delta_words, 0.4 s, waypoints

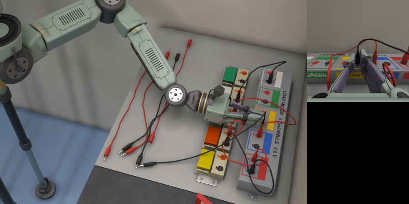R 297 1007 778, 95 4 -30, -30 0 -95, 11. Base. Camera 1084, -1 77 64, 100 1 0

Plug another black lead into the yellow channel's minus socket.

R right 1 up 2 tipaway 0 open 12 B500500500
